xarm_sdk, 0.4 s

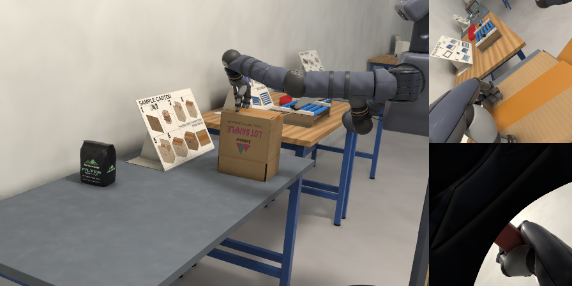R 238 112 1215, 17 86 49, 17 -51 84, 0, tips 19 60 107, 20 40 77, 6 33 75, -8 29 72, -19 32 76. L 660 82 1045, 0 -1 -100, 1 100 -1, 70, tips 15 -4 124, 21 -89 125, 4 -89 125, -12 -90 121, -27 -91 108. Base. Camera -58 1945 1446, 39 -88 -27, -90 -42 7
right.set_servo_cartesian([238.0, 112.2, 1214.8, 59.9, -13.6, 176.5])
right.set_gripper_position(0)
right.move_thumb(18.8, 59.7, 106.6)
right.move_index(20.1, 39.6, 77.1)
right.move_middle(5.9, 33.4, 74.9)
right.move_ring(-8.2, 28.5, 72.0)
right.move_little(-19.3, 31.8, 76.1)
left.set_servo_cartesian([659.7, 81.9, 1045.0, -179.6, 0.2, 179.4])
left.set_gripper_position(620)
left.move_thumb(14.6, -4.0, 124.4)
left.move_index(20.5, -88.9, 125.5)
left.move_middle(3.9, -89.2, 125.0)
left.move_ring(-12.3, -89.9, 121.5)
left.move_little(-27.3, -91.5, 108.4)
base.move(0.0, 0.0, 0.0)

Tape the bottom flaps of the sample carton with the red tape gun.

right.set_servo_cartesian([233.6, 128.1, 1131.2, 59.8, 0.3, 177.3])
right.move_thumb(22.3, 75.3, 94.9)
right.move_index(19.4, 36.8, 68.9)
right.move_middle(6.1, 32.5, 68.4)
right.move_ring(-9.1, 28.4, 67.5)
right.move_little(-14.6, 33.1, 72.2)
left.set_servo_cartesian([661.1, 83.4, 1037.2, -180.1, 0.0, 179.5])
left.set_gripper_position(615)
left.move_thumb(13.7, -4.2, 123.6)
left.move_index(20.8, -89.5, 125.5)
left.move_middle(2.9, -89.2, 125.8)
left.move_ring(-12.3, -89.8, 121.4)
left.move_little(-28.0, -91.7, 108.2)
